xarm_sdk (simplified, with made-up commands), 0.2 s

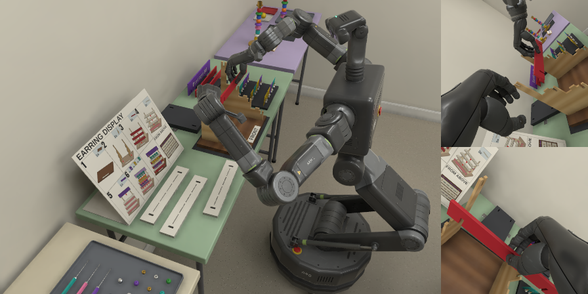R 493 93 247, 10 1 -99, 97 21 10, 2, tips 15 39 124, 21 57 125, 4 55 125, -13 53 122, -28 53 109. L 468 365 293, 46 -33 -83, -19 87 -45, 30, tips 15 -24 125, 21 -69 125, 4 -69 125, -12 -69 121, -28 -72 109. Base. Camera -24 1233 977, 34 -67 -66, -89 -46 0
right.set_servo_cartesian([493.1, 92.9, 247.4, 174.1, 0.5, 101.9])
right.set_gripper_position(16)
right.move_thumb(15.2, 39.1, 124.2)
right.move_index(21.1, 56.6, 125.1)
right.move_middle(3.6, 55.2, 125.0)
right.move_ring(-12.6, 52.7, 121.9)
right.move_little(-27.7, 52.8, 109.3)
left.set_servo_cartesian([468.1, 364.7, 292.8, -151.3, 19.6, -157.0])
left.set_gripper_position(265)
left.move_thumb(14.8, -24.4, 124.5)
left.move_index(21.2, -69.3, 125.2)
left.move_middle(3.9, -69.4, 125.4)
left.move_ring(-12.0, -69.4, 121.4)
left.move_little(-27.6, -71.9, 109.0)
base.move(0.0, 0.0, 0.0)

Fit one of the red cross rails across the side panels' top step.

right.set_servo_cartesian([506.5, 121.0, 232.1, 174.8, 0.3, 101.9])
right.set_gripper_position(0)
right.move_thumb(15.9, 50.4, 120.4)
right.move_index(21.0, 50.4, 123.2)
right.move_middle(3.7, 53.8, 124.5)
right.move_ring(-12.1, 50.6, 120.6)
right.move_little(-27.6, 52.8, 109.3)
left.set_servo_cartesian([468.1, 364.8, 292.9, -151.2, 19.6, -157.0])
left.move_thumb(15.1, -24.0, 124.5)
left.move_index(21.1, -69.4, 125.2)
left.move_middle(4.0, -69.4, 125.4)
left.move_ring(-12.0, -69.5, 121.5)
left.move_little(-27.6, -72.1, 109.0)
